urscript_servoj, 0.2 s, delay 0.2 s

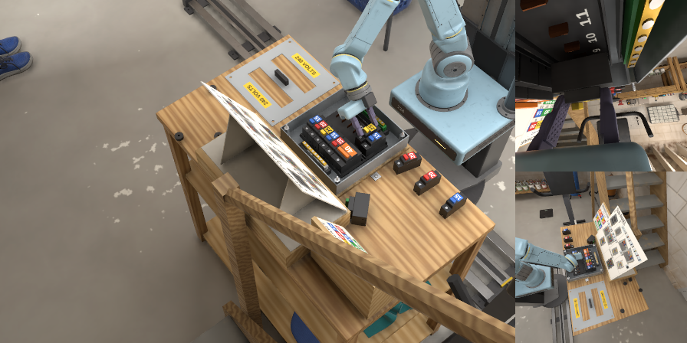R joints 35 16 24 131 28 61 -152, 407 41 93, 1 66 -75, -100 0 -2, 43. Torso joints 451. Base. Camera 1255 812 1613, -27 -47 -84, -81 59 -6
servoj([0.6095, 0.2876, 0.4234, 2.2840, 0.4960, 1.0704, -2.6542])
rq_move(102)
set_torso([0.451])
set_base([0.000, 0.000, 0.0000])

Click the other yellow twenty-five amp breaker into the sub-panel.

servoj([0.5656, 0.3302, 0.3885, 2.3040, 0.5494, 1.0089, -2.6878])
rq_move(137)
set_torso([0.452])
